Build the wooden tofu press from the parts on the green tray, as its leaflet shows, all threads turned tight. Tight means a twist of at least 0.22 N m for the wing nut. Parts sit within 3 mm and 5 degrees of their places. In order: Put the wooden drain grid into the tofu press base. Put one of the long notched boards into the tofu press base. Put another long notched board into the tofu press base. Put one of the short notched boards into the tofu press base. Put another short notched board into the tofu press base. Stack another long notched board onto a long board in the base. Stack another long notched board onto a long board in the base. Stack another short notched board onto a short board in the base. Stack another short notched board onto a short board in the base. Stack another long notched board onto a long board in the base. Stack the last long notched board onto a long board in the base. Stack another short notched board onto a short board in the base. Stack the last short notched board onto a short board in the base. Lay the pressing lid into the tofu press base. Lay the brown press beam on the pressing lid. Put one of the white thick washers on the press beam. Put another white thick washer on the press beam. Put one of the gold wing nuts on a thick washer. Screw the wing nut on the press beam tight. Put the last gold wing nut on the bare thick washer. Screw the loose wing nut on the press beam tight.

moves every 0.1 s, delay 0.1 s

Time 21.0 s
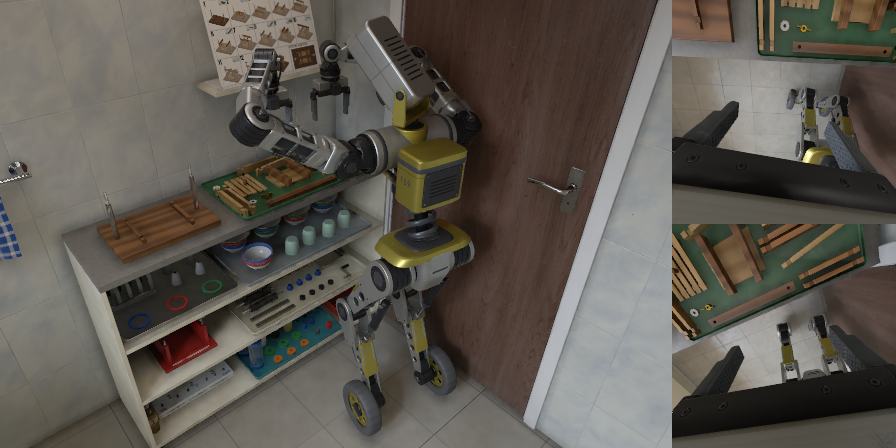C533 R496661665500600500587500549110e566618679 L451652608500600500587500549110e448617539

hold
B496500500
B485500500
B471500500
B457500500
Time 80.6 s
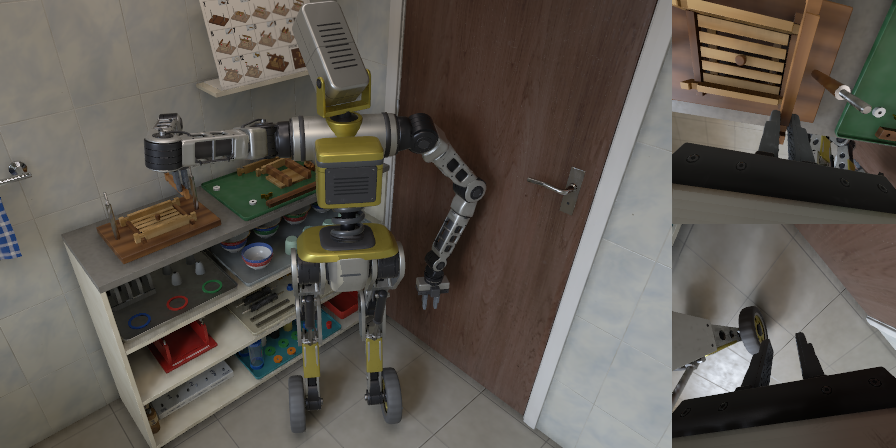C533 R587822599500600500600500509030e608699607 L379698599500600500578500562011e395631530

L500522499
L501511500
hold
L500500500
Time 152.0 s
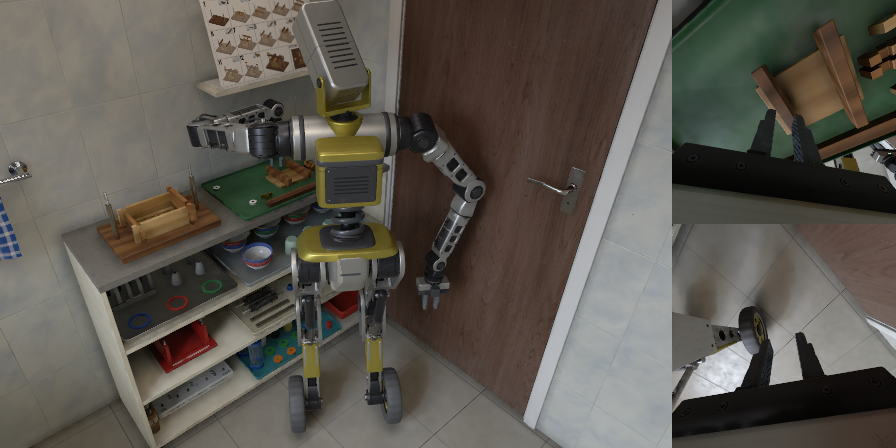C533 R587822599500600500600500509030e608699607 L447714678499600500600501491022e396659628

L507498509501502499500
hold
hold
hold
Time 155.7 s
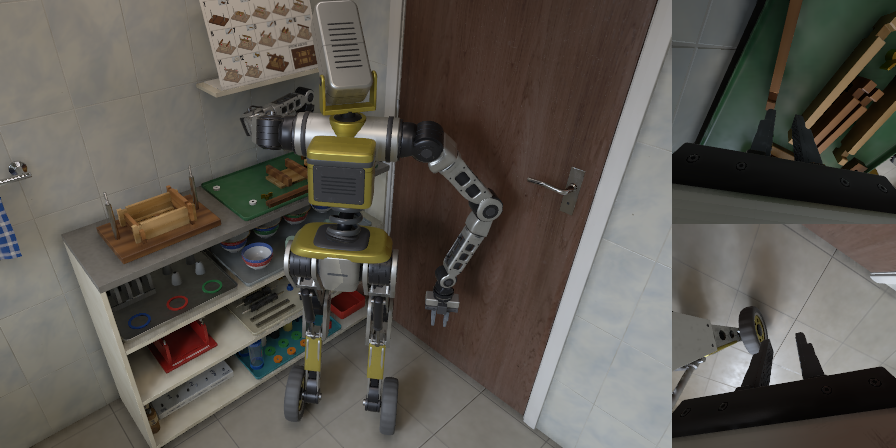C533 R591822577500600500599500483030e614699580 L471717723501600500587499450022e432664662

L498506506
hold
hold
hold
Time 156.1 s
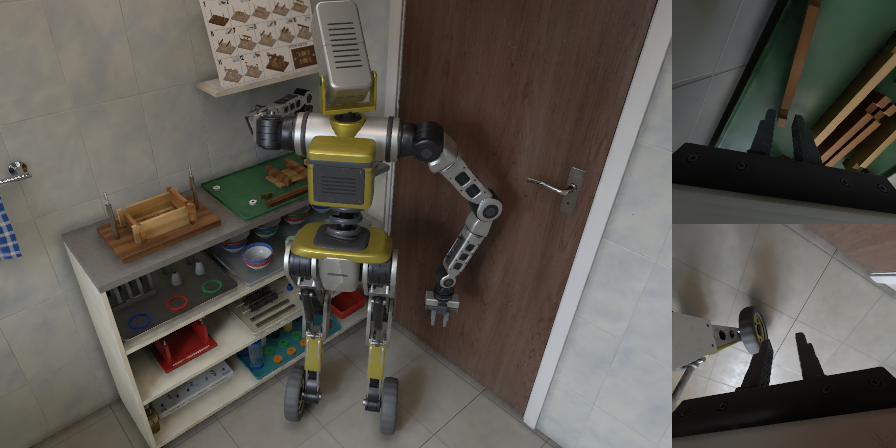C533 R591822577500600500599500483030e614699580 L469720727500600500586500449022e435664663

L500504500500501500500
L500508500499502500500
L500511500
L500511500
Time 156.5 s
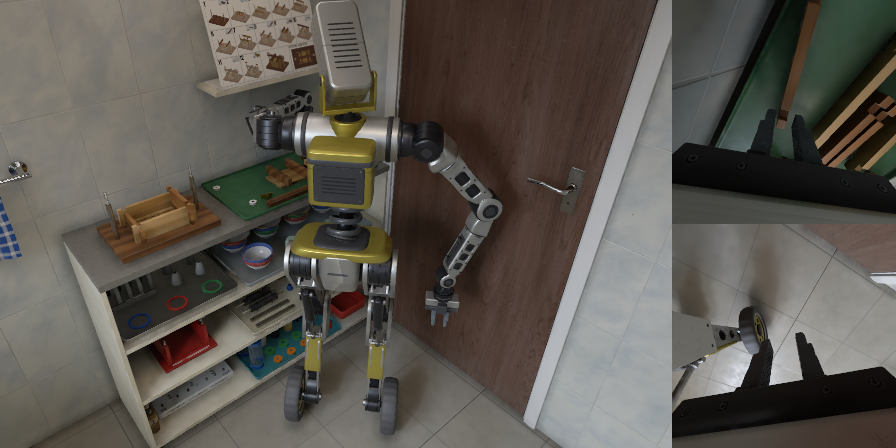C533 R591822577500600500599500483030e614699580 L469721727500600500586500448022e436665663

L500508500
L500505500
L500503500
hold
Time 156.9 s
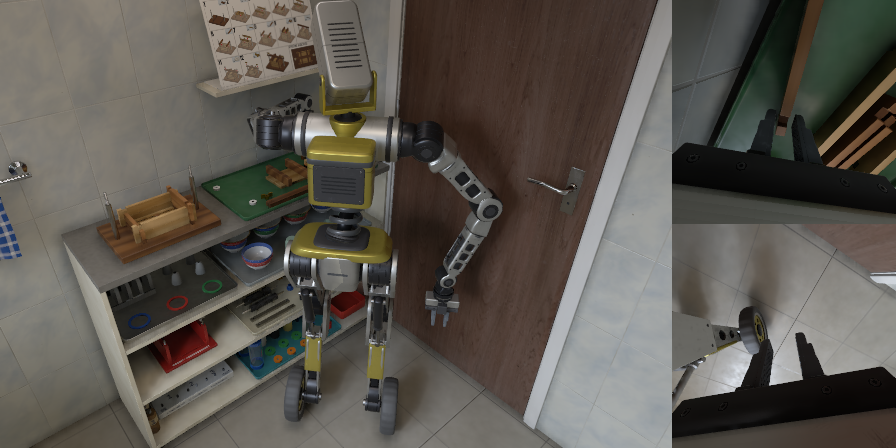C533 R591822577500600500599500483030e614699580 L469725727500600500585500448022e437666663

hold
hold
L500500500500500500478
hold
hold
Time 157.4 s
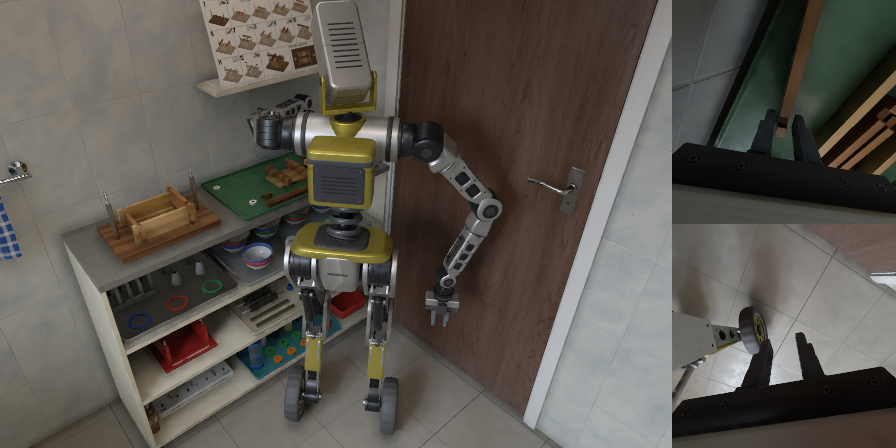C533 R591822577500600500599500483030e614699580 L469725727500600500585500448017e437666662

hold
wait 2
L500491500
L500483500
L502481498
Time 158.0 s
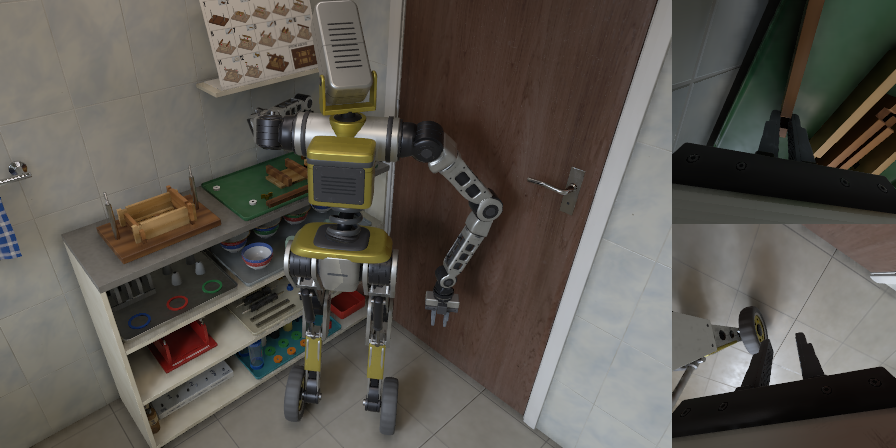C533 R591822577500600500599500483030e614699580 L469724727500600500585500448012e437666663

L505485494
L512488485500499500500e490497498
L520489477500498500500
L526491468500498500500
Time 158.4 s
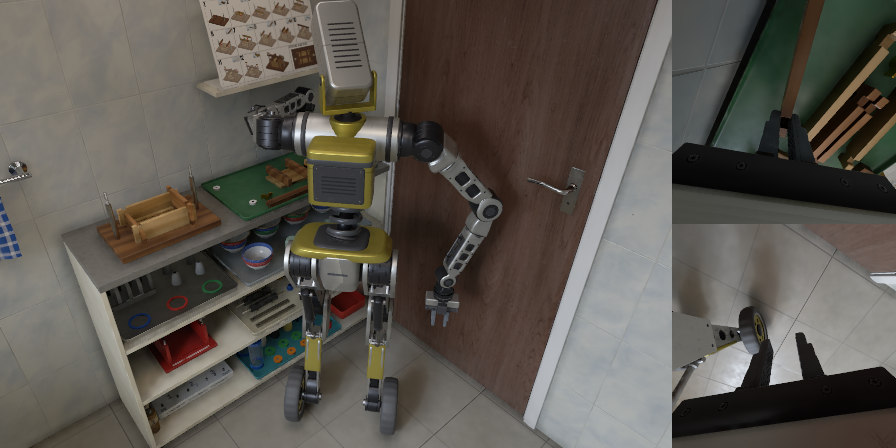C533 R591822577500600500599500483030e614699580 L471718725500600500586500448012e434664662

L531492462500498499500
L533492460499498499500
L534492459499497500500
L535492459499497500500
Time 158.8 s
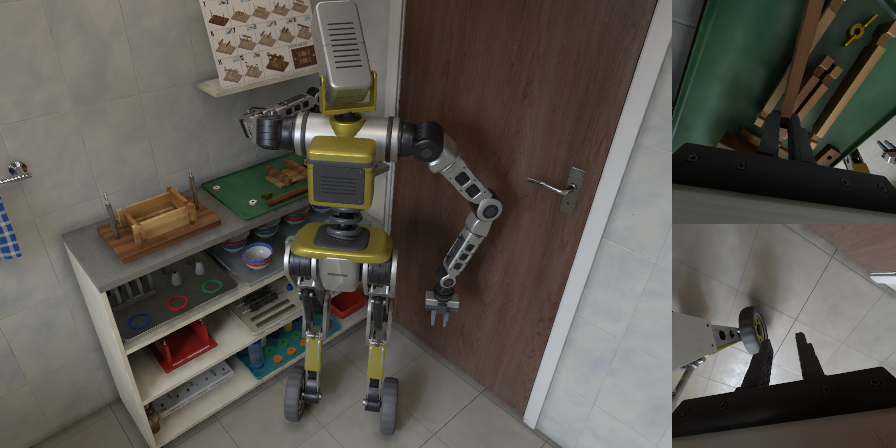C533 R591822577500600500599500483030e614699580 L484713708500600500587500451012e431666661

L534492460499497500500
L531493464500497500500e512502503
L527494468500497500500e511497504
L520495476e508491505
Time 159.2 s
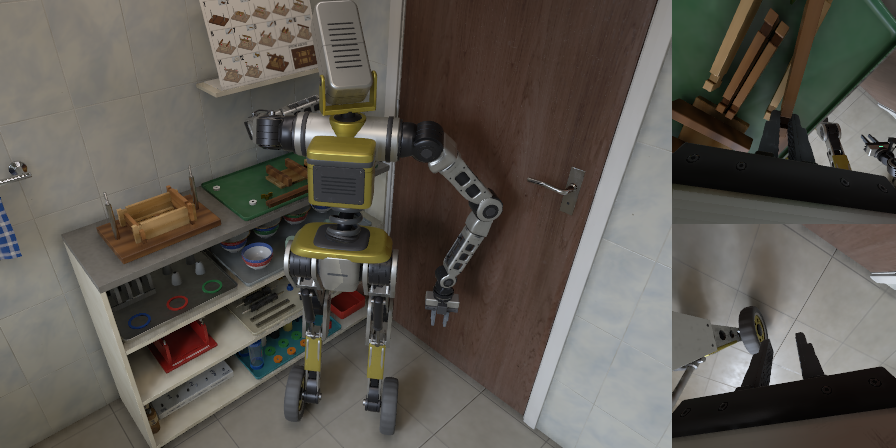C533 R591822577500600500599500483030e614699580 L499710692500600500590500455012e435668661

L513496484499499499500e505494503
L507498492e503498501
hold
hold
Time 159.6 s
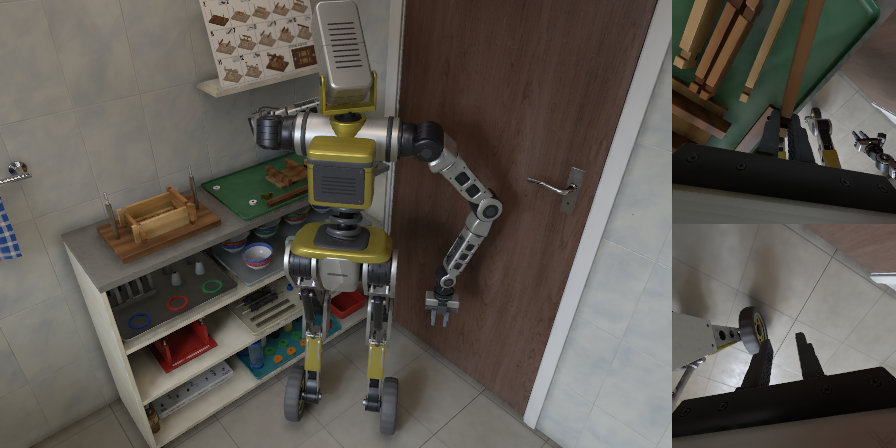C533 R591822577500600500599500483030e614699580 L505708684500600500591500457012e437666663

hold
B500500504
B500500514
B500500528
L499500500 B500500542
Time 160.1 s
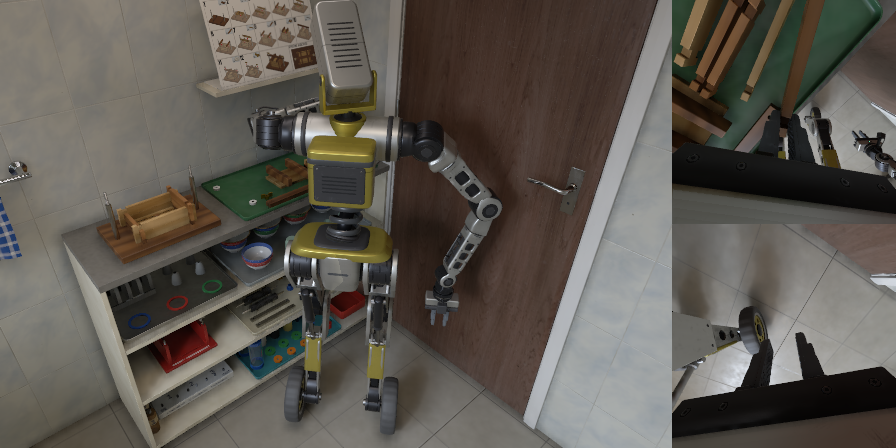C533 R591822578500600500599500484030e614699581 L505708684500600500591499458012e436666661

R500500501 L498500500 B500500554
B500500563
L499500500500499500500 B500500569
B500500573
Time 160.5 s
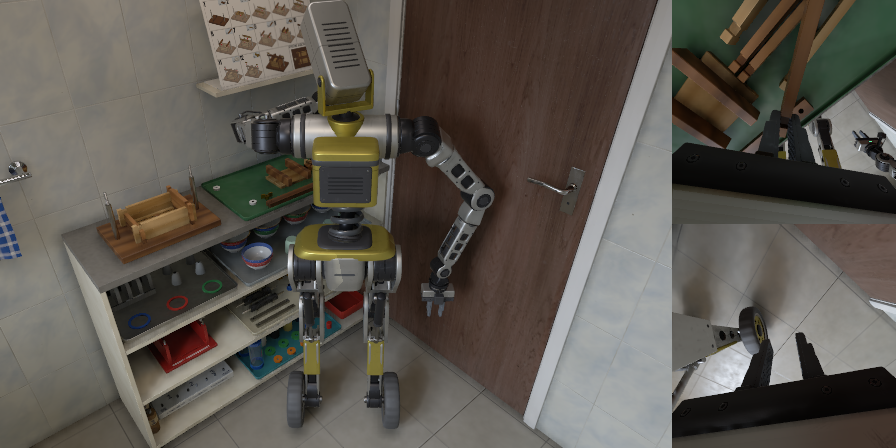C533 R589822592500600500600500500030e611699598 L486708682501600500596499473012e423666649

B500500573
B500500569
B500500562
B500500553
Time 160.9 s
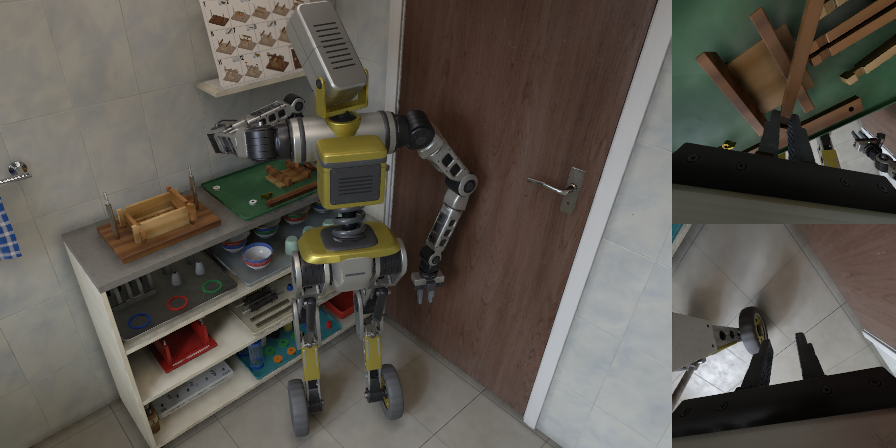C533 R583822609500600500598500522030e603699620 L462708675501600500600499496012e408666629

B500500541
L501500501 B500500527
L501500501500501501500 B500500512
hold
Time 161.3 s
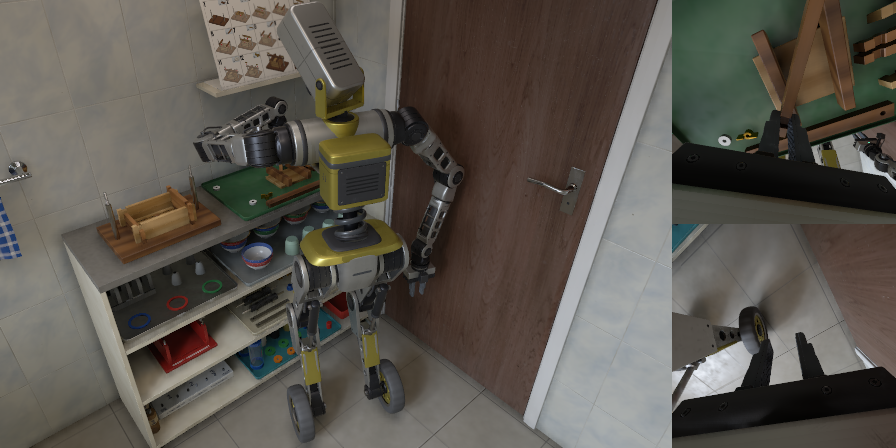C533 R577822619500600500594500534030e596699632 L449708668501600500600499509012e401666616

L501499500
hold
hold
L494496494
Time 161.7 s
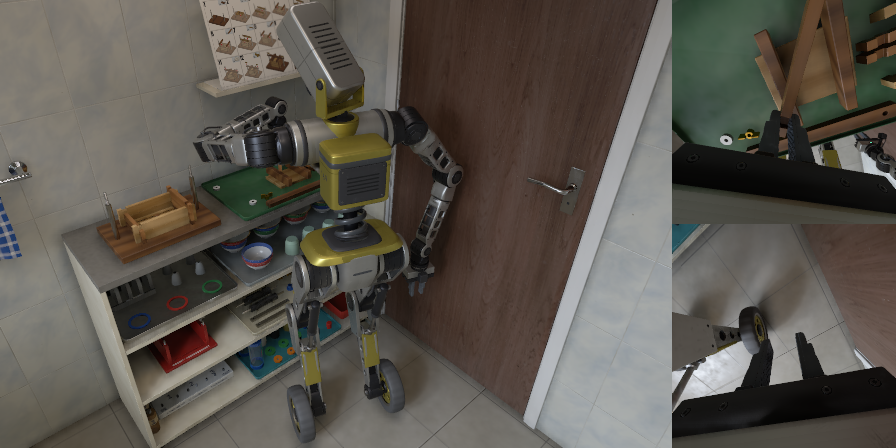C533 R577822619500600500594500534030e596699632 L449708668500600500600500508012e401666616

L486492487
L478487479500498500500e476485481
L473484473500497500500e471481474
L468480469500496500500
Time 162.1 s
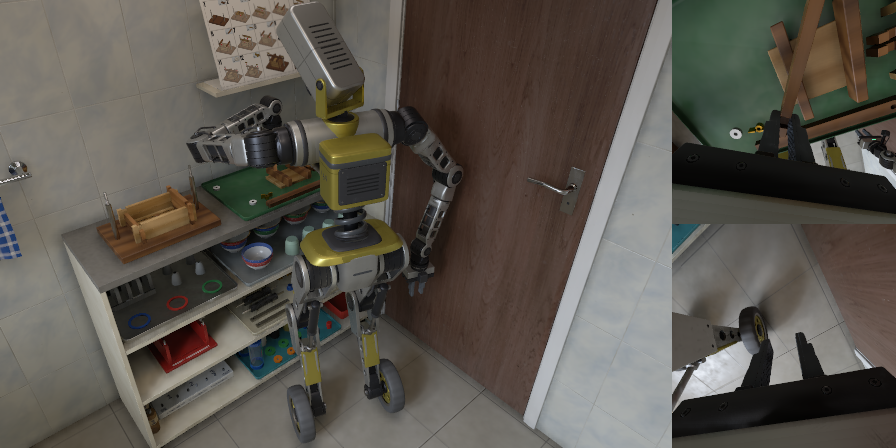C533 R577822619500600500594500534030e596699632 L444705663500600500600500509012e396663611

L465479466499494500500
L464478465499493500500e472479458
L465478465499493500500e475477456
L465478465500493500500e480483454
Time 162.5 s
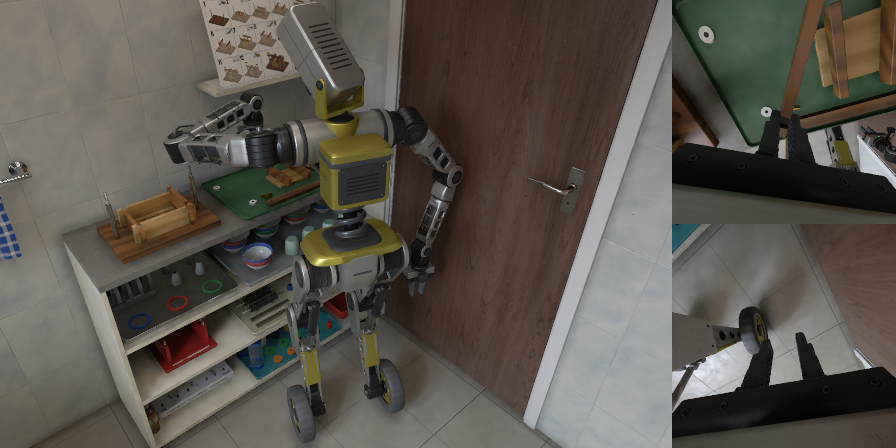C533 R577822619500600500594500534030e596699632 L432698651500600500599500516012e383656595

L464479465499493500500e485487454
L464479466499493500500e488487452
L464479466500493500500
L464479465500494500500
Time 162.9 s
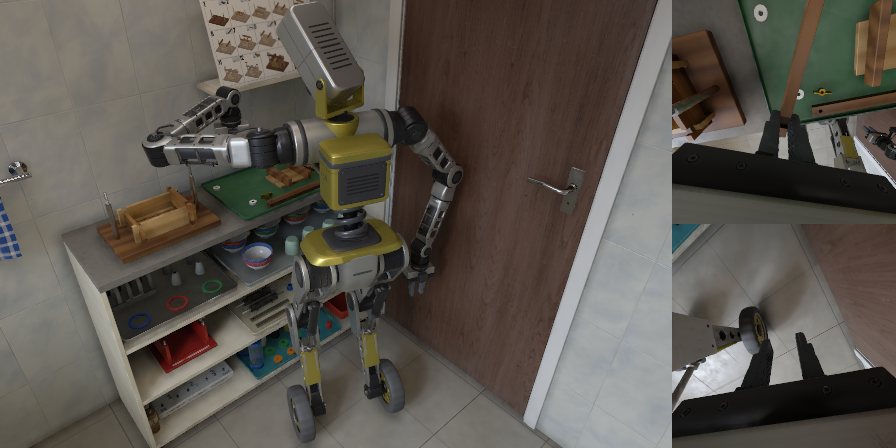C533 R577822619500600500594500534030e596699632 L414687634500600500596500527012e376649575

L465478466500494500500
L465478466499493500500
L464480466499493501500
L464485467500493501500
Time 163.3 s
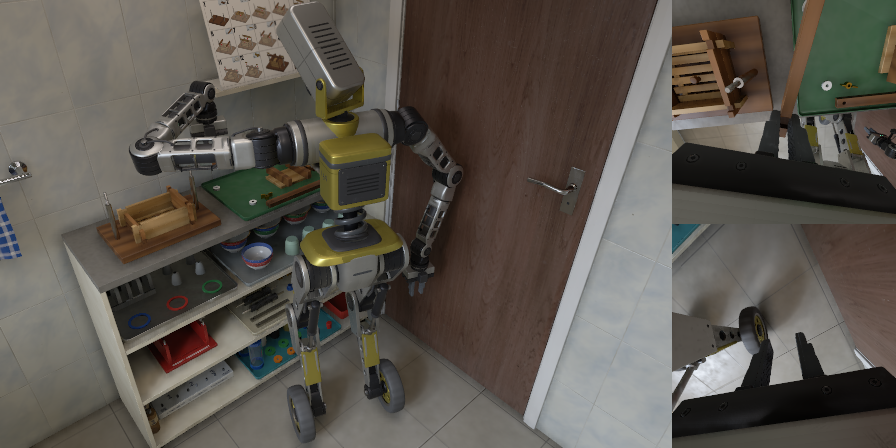C533 R577822619500600500594500534030e596699632 L399678618501600500593499537012e376644553

L465491467500493500500
L466502467500494500500
L466512467500494500500
L466520467499493501500
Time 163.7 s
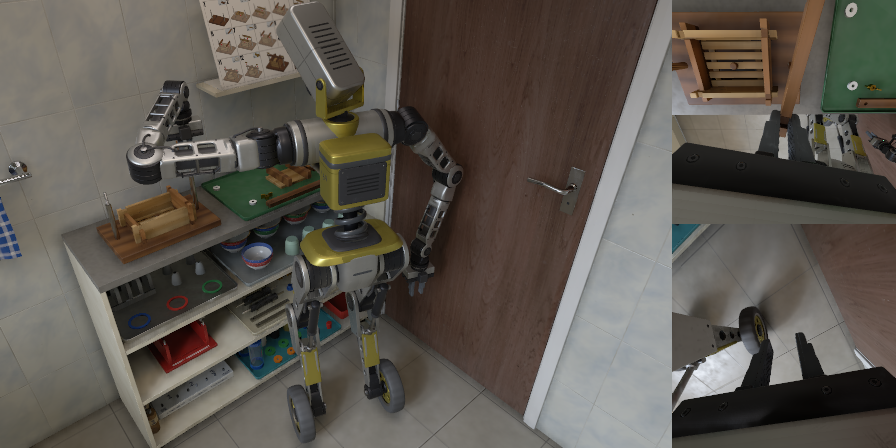C533 R577822619500600500594500534030e596699632 L384674604500600501589499546012e382641535

L466525468500493501500
L467527468500494500500
L467527468500494500500e516495478
L467526467500494501500e514498482
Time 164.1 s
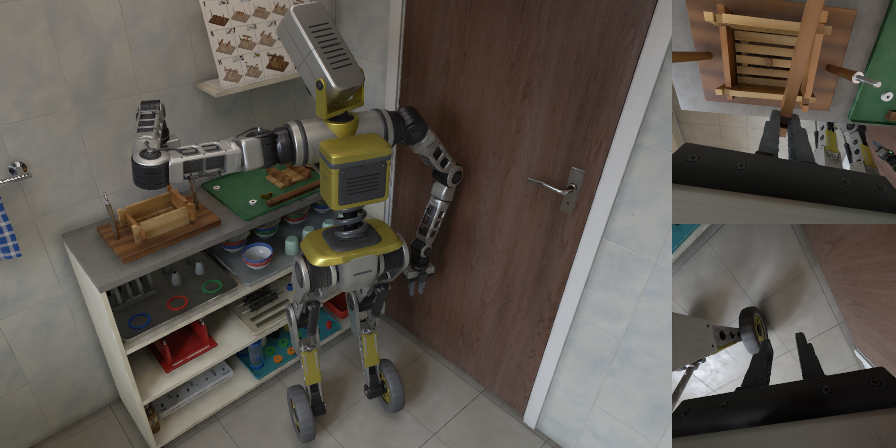C533 R577822619500600500594500534030e596699632 L370684589501600500584499554012e390637521

L467524468500494501500e510499488
L470522470500494500500
L474520475500495500500
L483517483500497501500
